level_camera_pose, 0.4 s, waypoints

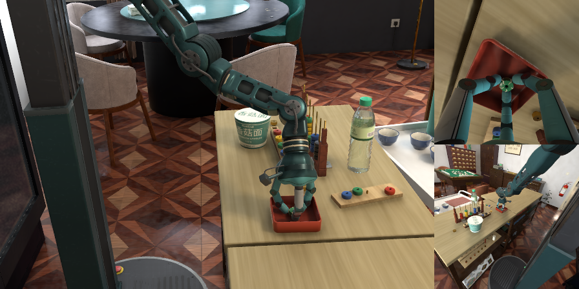R 163 672 944, 0 100 0, -4 0 100, 25, tips 0 -20 152, 18 11 152, -18 10 152. Base. Camera 1492, -2 46 89, 100 4 0
R541668486500600500496500600025t500500500i500500500m500500500 B500500500

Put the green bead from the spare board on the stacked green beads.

R541668486500600500496500600031t500497500i503501500m497501500
